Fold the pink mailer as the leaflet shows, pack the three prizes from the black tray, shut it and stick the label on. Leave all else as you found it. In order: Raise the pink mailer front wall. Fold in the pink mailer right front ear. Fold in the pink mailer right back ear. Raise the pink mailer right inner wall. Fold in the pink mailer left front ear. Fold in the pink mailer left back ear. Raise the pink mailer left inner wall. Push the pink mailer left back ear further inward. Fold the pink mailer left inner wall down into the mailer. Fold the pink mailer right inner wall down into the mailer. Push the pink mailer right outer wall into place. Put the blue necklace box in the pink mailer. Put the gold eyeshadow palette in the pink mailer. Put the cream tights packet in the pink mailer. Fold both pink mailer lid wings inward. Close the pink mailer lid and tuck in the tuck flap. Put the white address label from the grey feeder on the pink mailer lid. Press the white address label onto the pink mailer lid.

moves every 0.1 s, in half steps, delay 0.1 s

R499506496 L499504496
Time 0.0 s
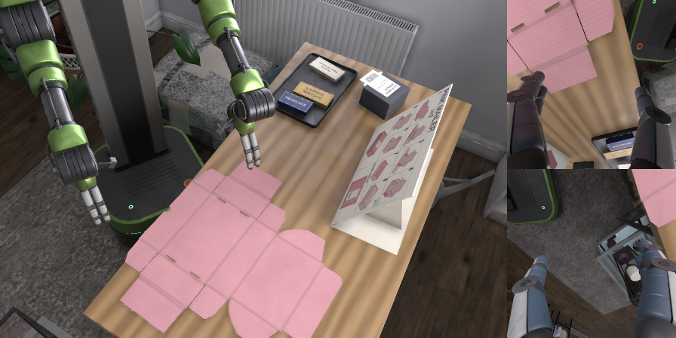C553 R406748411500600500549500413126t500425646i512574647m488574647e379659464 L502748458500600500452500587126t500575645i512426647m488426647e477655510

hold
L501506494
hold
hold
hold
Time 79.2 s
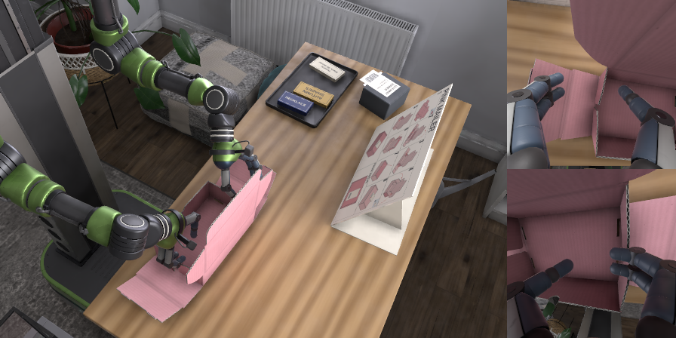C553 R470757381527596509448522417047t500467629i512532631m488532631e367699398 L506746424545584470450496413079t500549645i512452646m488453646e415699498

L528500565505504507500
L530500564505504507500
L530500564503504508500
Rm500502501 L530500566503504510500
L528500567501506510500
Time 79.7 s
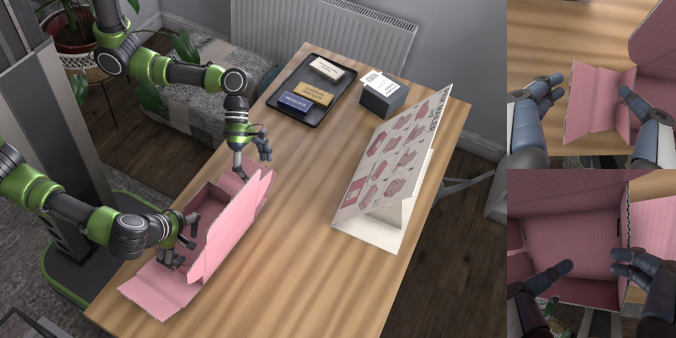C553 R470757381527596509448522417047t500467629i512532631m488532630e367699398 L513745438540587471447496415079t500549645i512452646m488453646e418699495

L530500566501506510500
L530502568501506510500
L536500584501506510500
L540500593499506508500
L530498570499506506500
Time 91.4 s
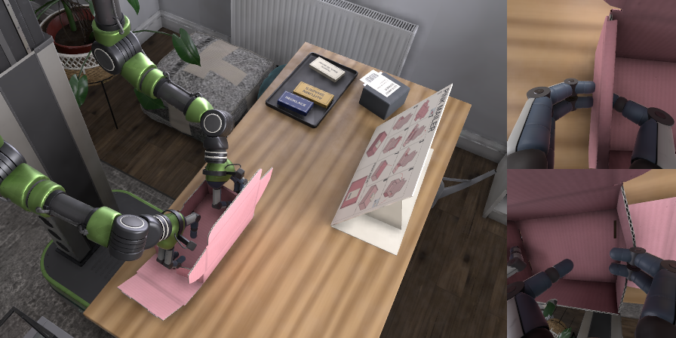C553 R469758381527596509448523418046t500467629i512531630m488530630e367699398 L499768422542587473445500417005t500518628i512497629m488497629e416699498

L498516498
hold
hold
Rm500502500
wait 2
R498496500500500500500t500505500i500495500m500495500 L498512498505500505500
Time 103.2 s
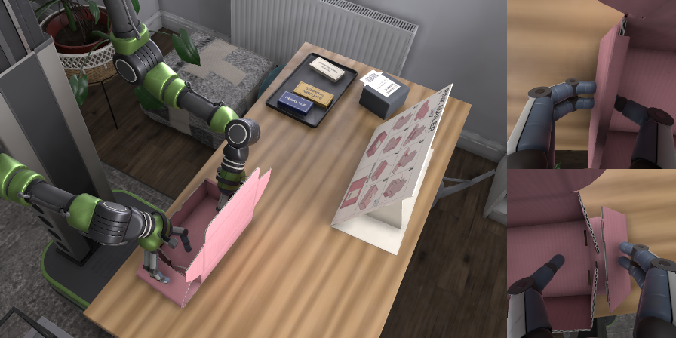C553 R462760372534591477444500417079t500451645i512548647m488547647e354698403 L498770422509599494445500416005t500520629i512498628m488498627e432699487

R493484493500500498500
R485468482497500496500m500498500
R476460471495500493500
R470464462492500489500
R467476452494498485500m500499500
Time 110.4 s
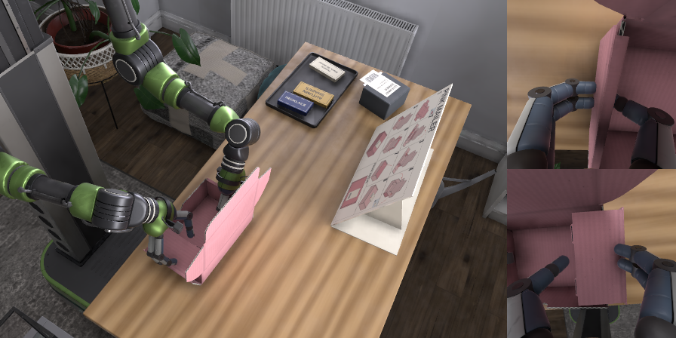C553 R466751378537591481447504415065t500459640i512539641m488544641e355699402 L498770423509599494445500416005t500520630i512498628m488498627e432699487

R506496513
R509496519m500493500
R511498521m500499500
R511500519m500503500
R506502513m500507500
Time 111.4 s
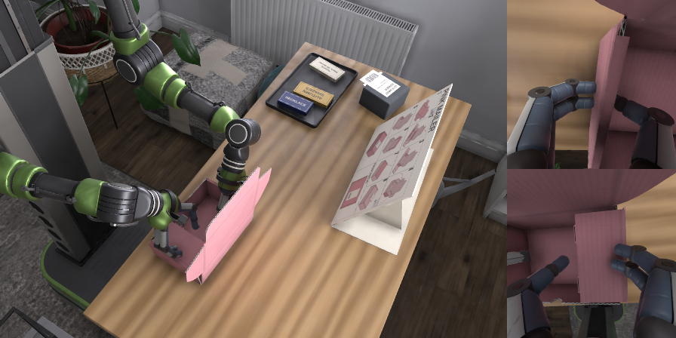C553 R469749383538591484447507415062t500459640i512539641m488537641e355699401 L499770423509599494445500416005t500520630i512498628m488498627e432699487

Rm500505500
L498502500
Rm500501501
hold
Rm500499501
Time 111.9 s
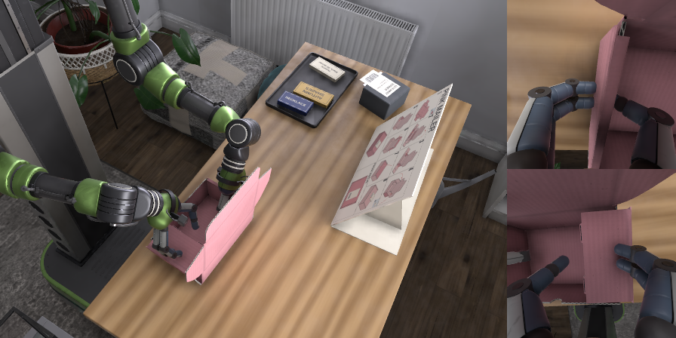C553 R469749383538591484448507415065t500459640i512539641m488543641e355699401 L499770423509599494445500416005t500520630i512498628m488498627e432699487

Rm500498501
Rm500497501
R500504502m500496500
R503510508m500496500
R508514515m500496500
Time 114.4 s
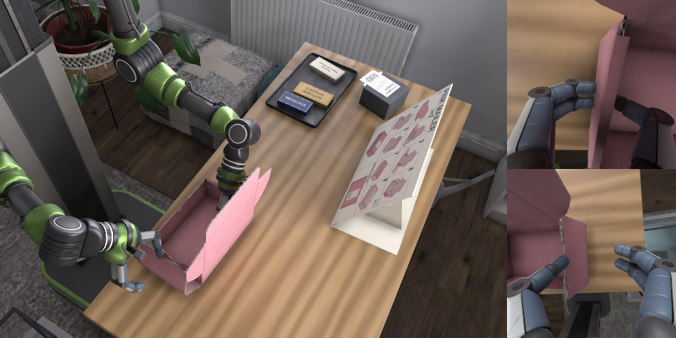C553 R450738355540591487449511415064t500459640i512539641m488541642e357698407 L498770422509599494445500416005t500520630i512498628m488498627e432699487

R464520447
hold
hold
hold
hold
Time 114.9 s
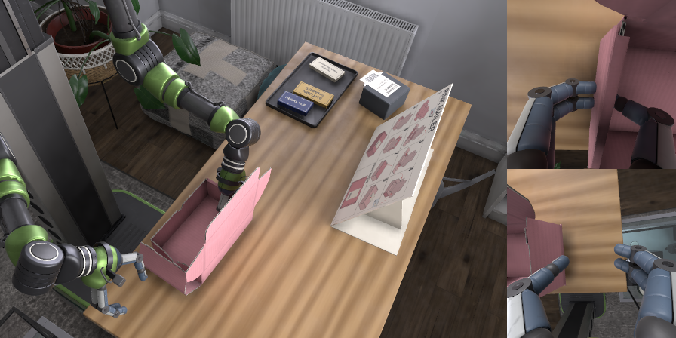C553 R443740345540591487449511415063t500459640i512539641m488540642e361699406 L498770422509599494445500416005t500520630i512498628m488498627e432699487

hold
hold
R498500500
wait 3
R512532516
R525562531498500500500
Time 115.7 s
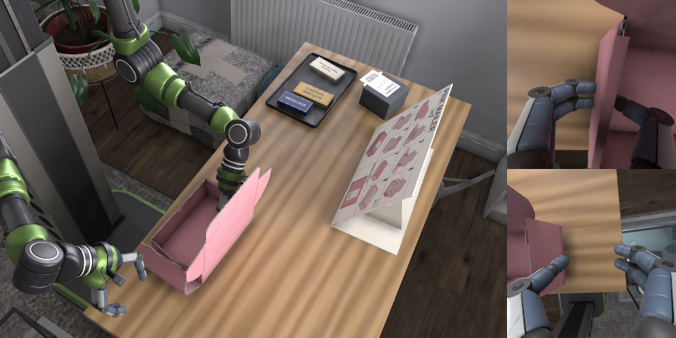C553 R443740345540591487449510415063t500459640i512539641m488540642e361699406 L498770422509599494445500416005t500520630i512498628m488498627e432699487

R528574540
R526560541
R524532539
R522508539
R522492539
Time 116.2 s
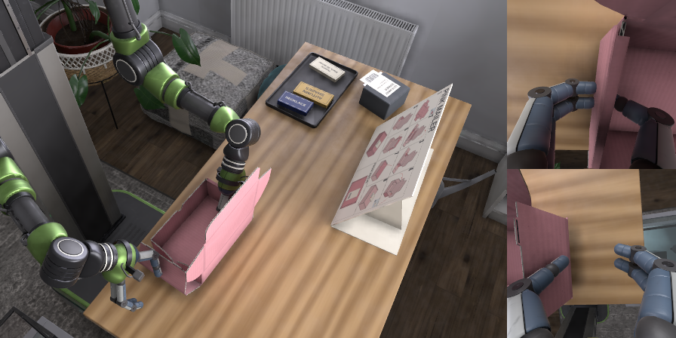C553 R450752353539591486449509415063t500459640i512539641m488540642e358699407 L498770422509599494445500416005t500520630i512498628m488498627e432699487

R524486541
R531486548
R535492558t500499500
R537502561500500500500
R535514560498502500500
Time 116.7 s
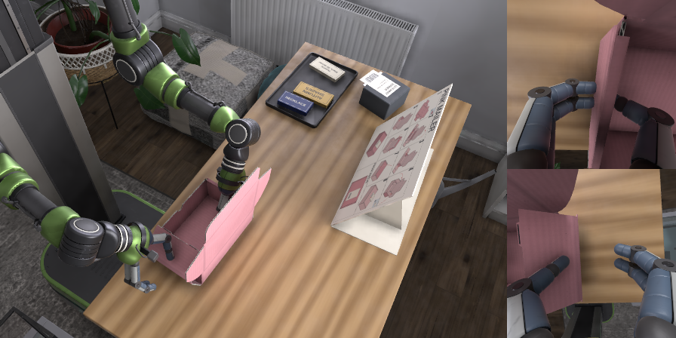C553 R456749363539591486448509415063t500460640i512539641m488540642e356698406 L499770422509599494445500416005t500520630i512498628m488498627e432699487

R530528552494502503500
R524536543492502503500
R517542532493504505500
R511542521493504505500
R503540510493504505500t500499500
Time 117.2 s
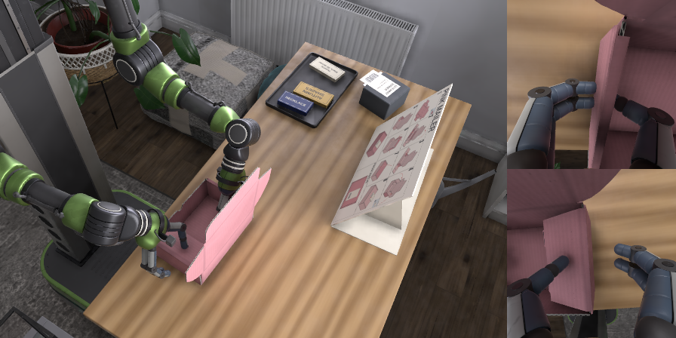C553 R462756373536591481446504416064t500459640i512539641m488540642e354698404 L499770422509599494445500416005t500520630i512498628m488498627e432699487

R498536500
R496526499496502501500
R496514499
hold
hold
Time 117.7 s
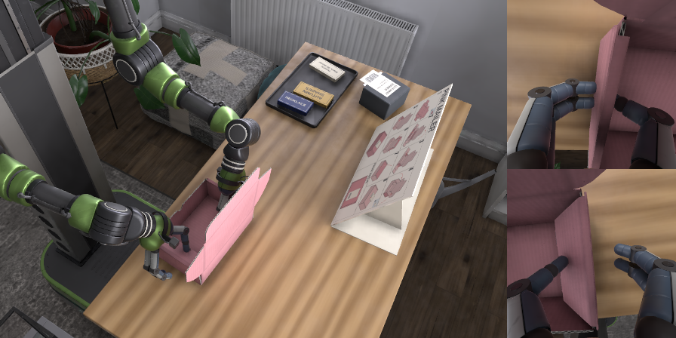C553 R463761373534591478445500417065t500458640i512539641m488540642e354699403 L499770422509599494445500416005t500520630i512498628m488498627e432699487

R498506498t500501500i500496494m500496494
R499508496498500498500i500489489m500488489
R499510496497500496500i500489490m500488490
R499510496495500497500i500490494m500490494
R499508496495500497500t500503500i500503501m500503501
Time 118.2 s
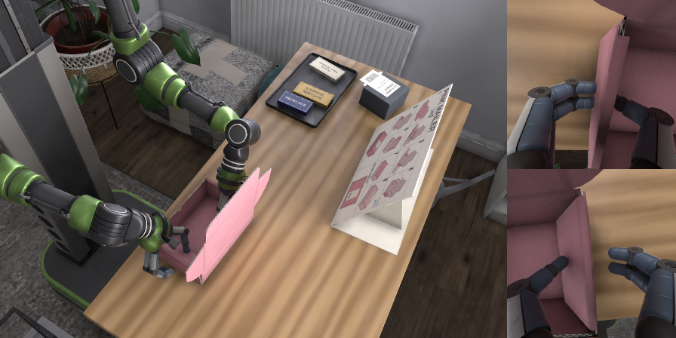C553 R463762373536591477445501417053t500458640i512529631m488529631e354698403 L499770422509599494445500416005t500520630i512498628m488498627e432699487

R501508494495500497500t500507499i500503502m500503502
R501510494497500496500t500507498i500501500m500501500
R501510494497500496500t500509494i500497497m500497497
R499508494497500494500i500497497
R499506494495500495500
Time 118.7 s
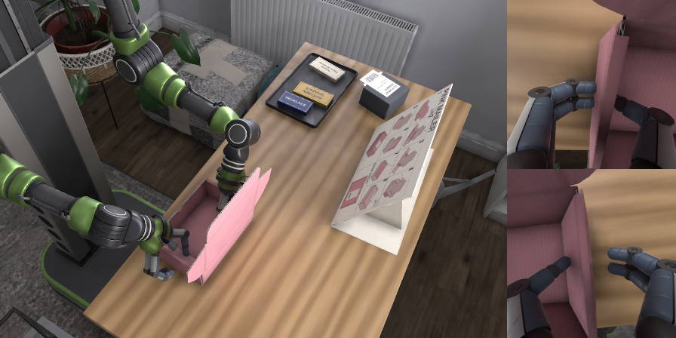C553 R463763372538589475445500417048t500463637i512528631m488528631e354698403 L498770422509599494446500416005t500520630i512498627m488498627e432699487

R499506494t500505497
R499506494497500496500
R499506494497500496500
R499506494497500494500
hold
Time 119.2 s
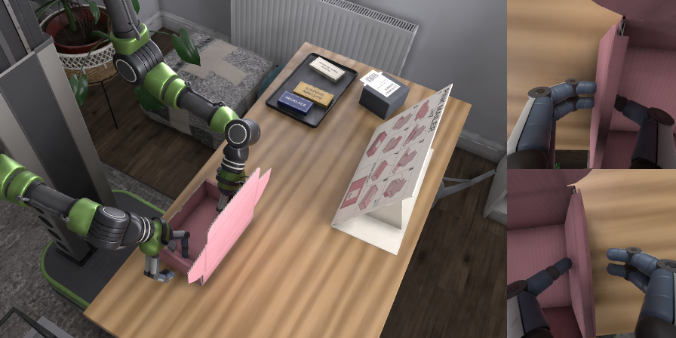C553 R464765371541587473445500417045t500465634i512527630m488527630e353698404 L498770422509599494446500416005t500520630i512498627m488499627e432699487

Rt500504498i500499500m500499500
Rt500505498i500498500m500498500
Rt500506497
Rt500506497i500497500m500497500
Rt500507496
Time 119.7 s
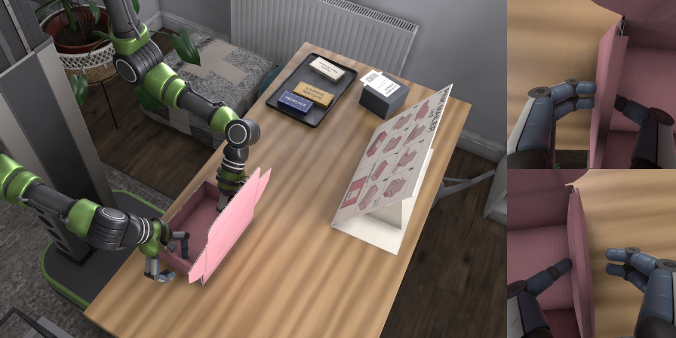C553 R464765370542587472445500417041t500467632i512525630m488525630e353698404 L498770422509599494446500416004t500520630i512498627m488499627e432699487

Rt500507496i500497499m500497499
Rt500507495i500497499m500497499
Rt500510496i500495499m500495499
Rt500510496i500495499m500495499
Ri500496499m500496499
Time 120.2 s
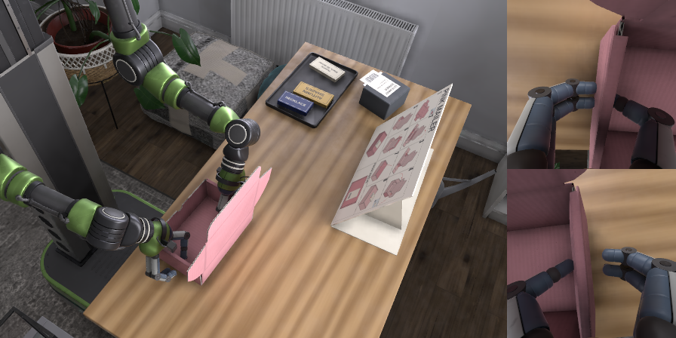C553 R464765371542587472445500417033t500470629i512521629m488521629e353698404 L498770422509599494446500416004t500520630i512499627m488499627e432699487

Rt500511496i500496499m500496499
Rt500511496i500496500m500496500
Rt500512495i500496499m500496499
Rt500512495i500496499m500496499
Rt500513494i500496499m500496499
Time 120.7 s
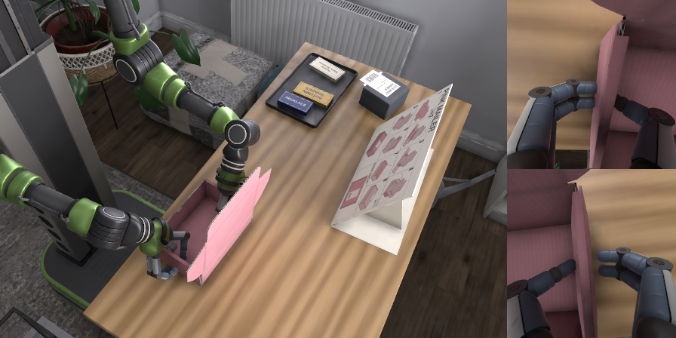C553 R464765371542587472445500417025t500473629i512515628m488515628e353698404 L498770422509599494445500416004t500521630i512499627m488500627e432699487

Rt500514494i500496499m500496499 Lt500486493m500507496
Rt500514494
Rt500514494i500497500m500497500
Rt500515494i500497500m500497500
Rt500515493i500496499m500496499
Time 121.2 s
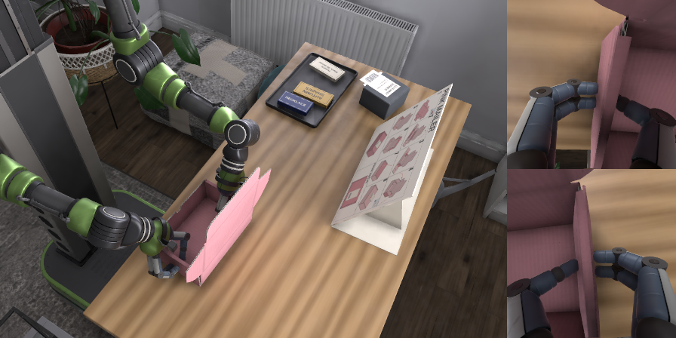C553 R464765371542587472445500417017t500476628i512510627m488511627e353698404 L498770422509599494445500416005t500522630i512501626m488501627e432699487

Rt500516493i500496499m500496499
Rt500516492i500496498m500495498
Ri500496498 Lt500484492i500509492m500505496
Rt500517491
Ri500495497m500495497
Rt500518490m500494497
Ri500494497
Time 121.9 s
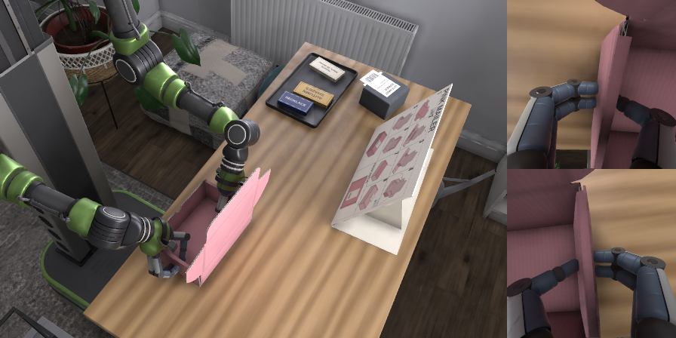C553 R464765371542587472445500417015t500477628i512510627m488510627e353698404 L498770422509599494445500416005t500522630i512501626m488501627e432699487

hold
hold
hold
hold
Li500508493
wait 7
R498502500
hold
Lt500482490i500508494
Rm500493496
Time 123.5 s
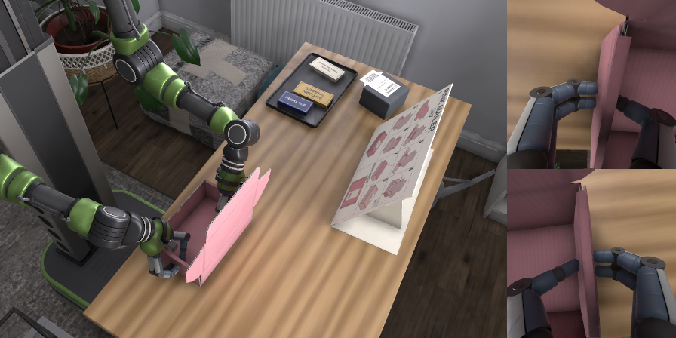C553 R464765371542587472445500417015t500478628i512510627m488510628e353698404 L498770422509599494445500416005t500522630i512500626m488501627e432699487

hold
R498502500500500500500 Lt500483491m500506495
hold
hold
hold
Rt500515492m500494497
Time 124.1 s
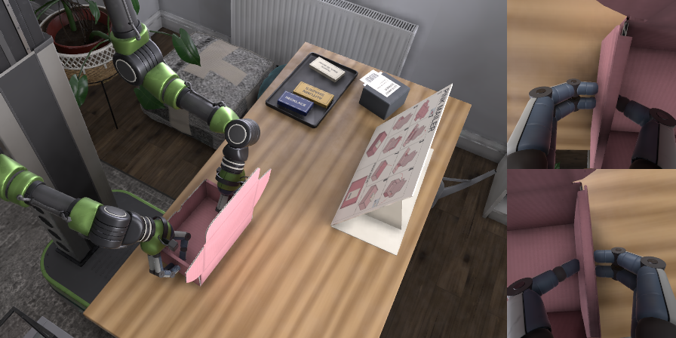C553 R464766372541587472445500417015t500478628i512510627m488510628e353698403 L498770422509599494446500416005t500522630i512500626m488500627e432699487

Rt500507497i500497499m500497499 Li500508495
Rt500499500i500501500m500501500
Rt500498500i500502500m500502500
Rt500498500i500503500m500503500
Rt500498499i500504500m500504500
Ri500503500m500503500
hold
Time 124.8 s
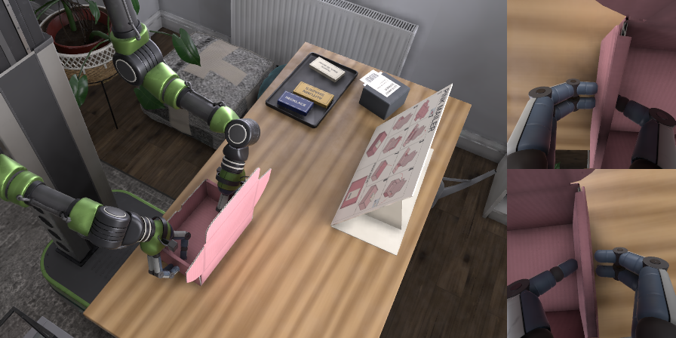C553 R464765371541587472445500417022t500473629i512513628m488513628e353698403 L498770422509599494446500416005t500521630i512500626m488500627e432699487

hold
Rt500502499
Rt500503499
hold
hold
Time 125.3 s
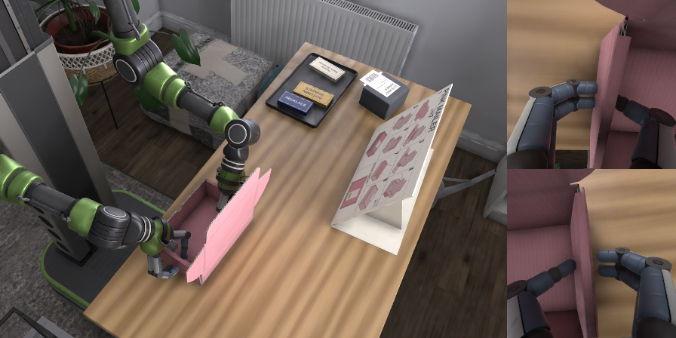C553 R464765371542587472445500417026t500472629i512515628m488515628e353698404 L498770422509599494446500416005t500521630i512500626m488500627e432699487

Rt500503499
Rt500504499
hold
Lt500483490i500508495m500508494
hold
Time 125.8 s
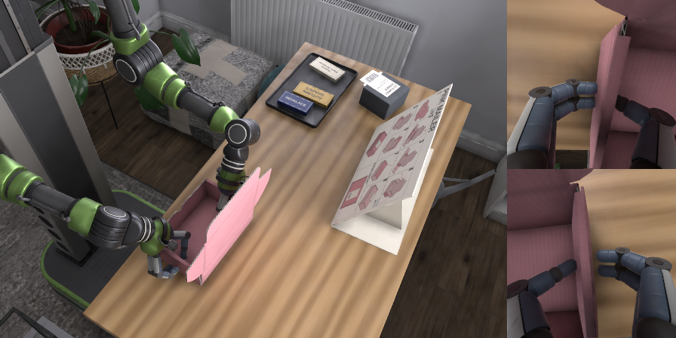C553 R464765371542587472445500417024t500473629i512515628m488515628e353698404 L498770422509599494446500416005t500521629i512499626m488500627e432699487

Rt500501500i500502503m500502503
Rt500499501i500498503m500498503
hold
Ri500496501m500496501
Ri500495500m500495500
Ri500495500m500495500
Ri500495500m500495500 Li500507496
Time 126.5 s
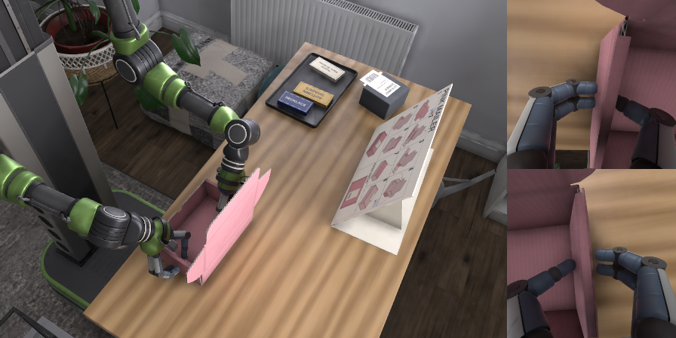C553 R464765371542587472445500417024t500471630i512512631m488512631e353698404 L498770422509599494446500416005t500521629i512499626m488500627e432699487

Ri500495500m500495500
Rt500502499i500499499m500499499
Rt500510496i500496497m500495497
Rt500517492i500492494m500491494
Rt500519490i500489493m500489493
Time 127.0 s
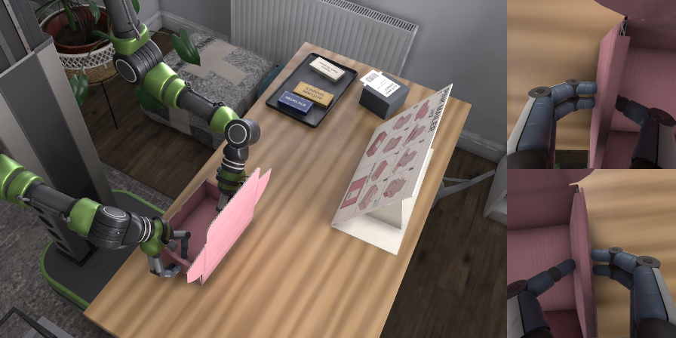C553 R464765371542587472445500417018t500472630i512507630m488507630e353698404 L498770422509599494446500416005t500521629i512499626m488499627e432699487

hold
Rt500517491i500489494m500488493
hold
hold
Ri500489494
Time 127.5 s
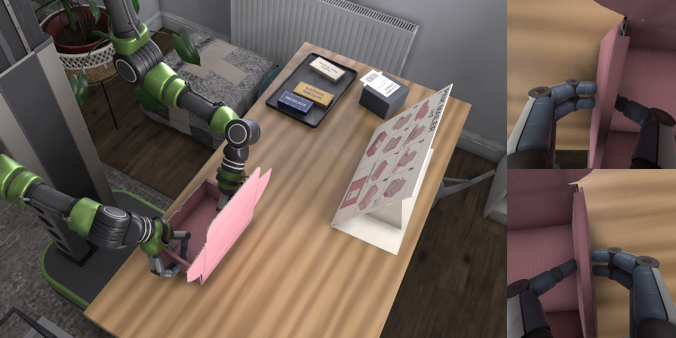C553 R464765371542587472445500417014t500475628i512506629m488506630e353698403 L498770422509599494445500416005t500521629i512499626m488499627e432699487

hold
hold
Rt500512494i500491495m500491494
Rt500509496i500493497m500493496
hold
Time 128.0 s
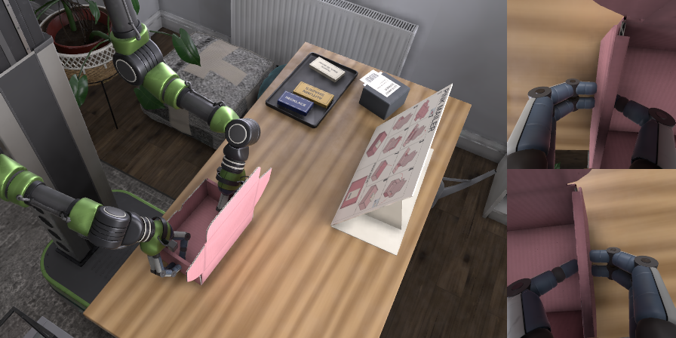C553 R464765371541587472445500417010t500477627i512505629m488505629e353698404 L499770422509599494445500416005t500521629i512499627m488499627e432699487

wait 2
R495502493
R492506485
R492512485t500511495i500492495m500491495
R494516489t500514493i500492495
R495520493t500517492i500492495m500491495 Lt500484491i500507497m500508494
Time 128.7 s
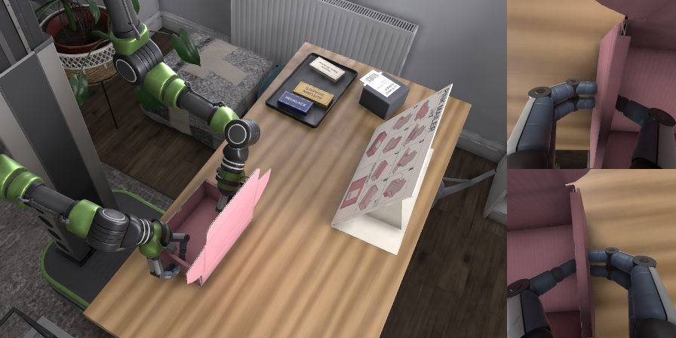C553 R464766370542587473445500417010t500475628i512503628m488503629e354698404 L498770422509599494445500416005t500521629i512499626m488500627e432699487

R495524495t500518491i500492495
R493528495i500491494m500491494
R493532495i500491495
R493532495t500517492
hold
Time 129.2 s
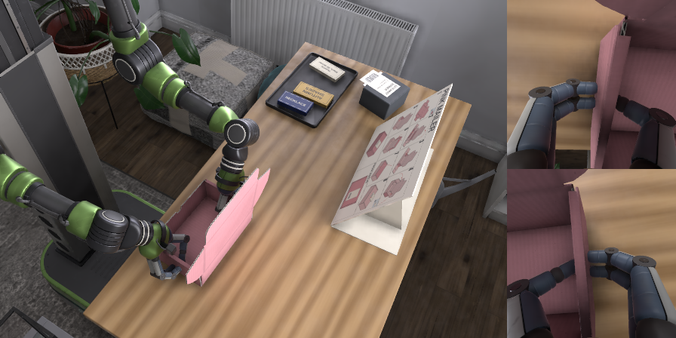C553 R464766370543586472445501417010t500476627i512503628m488503628e354698404 L498770422509599494446500416005t500521629i512499627m488500627e432699487

hold
R493520495
R493510495
R493502495
R493496495
R493494495
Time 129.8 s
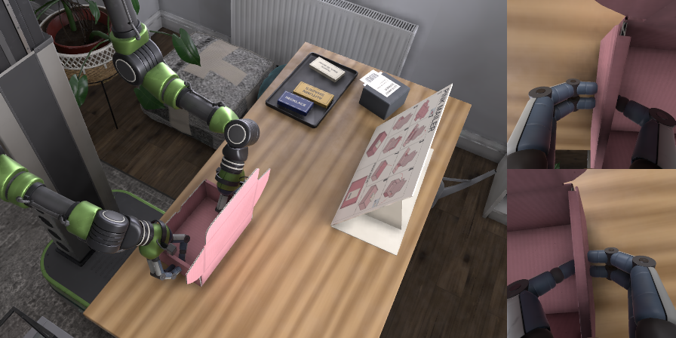C553 R464766370542587473445500417010t500476626i512502628m488503628e354699404 L498770422509599494446500416005t500521629i512499627m488500627e432699487

hold
R495496497
hold
hold
hold
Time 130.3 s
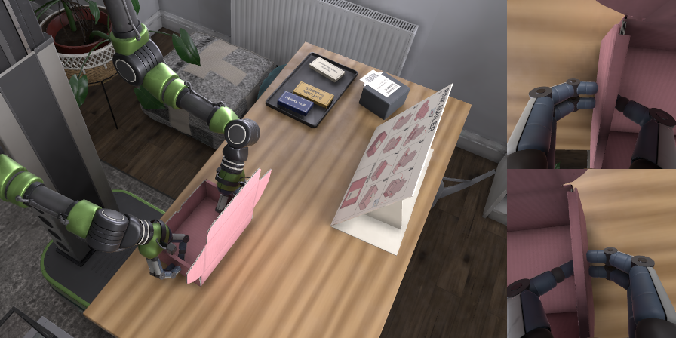C553 R463765369541587472445500417008t500477627i512501628m488502628e353698404 L498769422509599494445500416005t500521629i512500627m488500627e432699487

hold
hold
Rm500493496
Lt500485491i500506497
R496502499505500503500 L501502504t500493497i500503499m500503498
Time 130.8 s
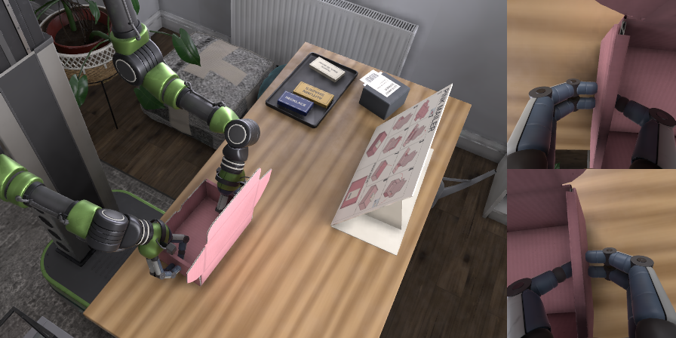C553 R463765369541587472445500417005t500479627i512500628m488501628e353698404 L498769422509599494445500416005t500521629i512500627m488500627e432699487

R495502497507500509500 L498498500t500501500i500499500m500499500
R497502496512500514500t500515492i500492495m500492495 Lt500502500i500498500m500498500
R497502496513500518500 Lt500503500i500497500m500497500
R498500498513500518500t500514493 L500500500t500503499i500496500m500496500
R498502498513500518500m500491494 L500498500t500509500i500484502m500484502
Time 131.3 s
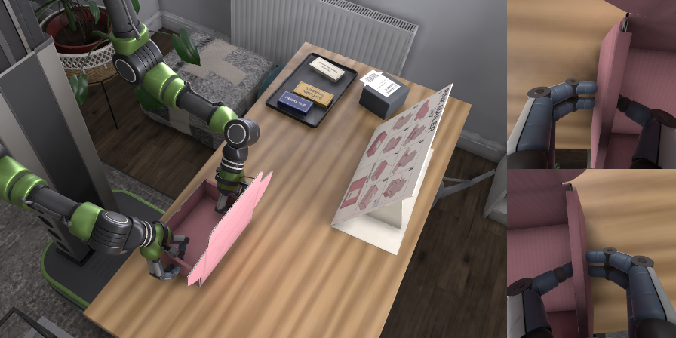C553 R463766369535591477445500417004t500480626i512501628m488501629e357699403 L498769422509599494445500416009t500524630i512498627m488498627e432699487

R498502500515500518500 L498486500t500512502i500480503m500480503
R498504500515500520500t500510496i500494497m500493496 L498470500500502498500i500482503m500482503
R498502500513500520500m500493495 L498450500t500502500i500488502m500488502
R498504498513500520500 L498432500t500495499
R498504498513500520500 L498420500t500492498
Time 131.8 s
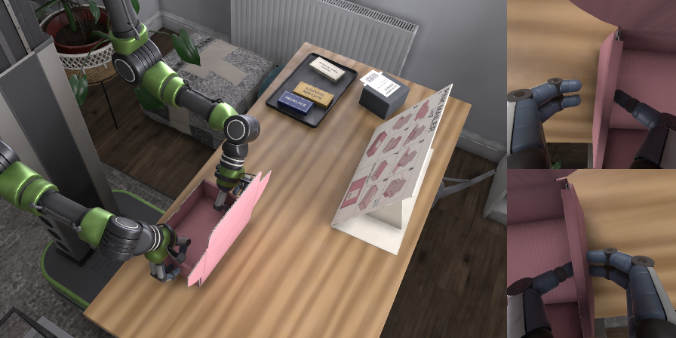C553 R462766369521597486445500417004t500480627i512501628m488502630e364699399 L498764422510599494445500417041t500536631i512478630m488478630e431699487

R498504498513500518500t500511494i500493496m500491493 L496414501t500493499
R500502500510500515500t500513493i500492496m500490492 L480432485496500501500
R500502500t500514492i500491495m500489491 L454460460490500499500
L436484447480502499500t500499500
Rt500514492i500490495m500488490 L433494445467502497500t500499500
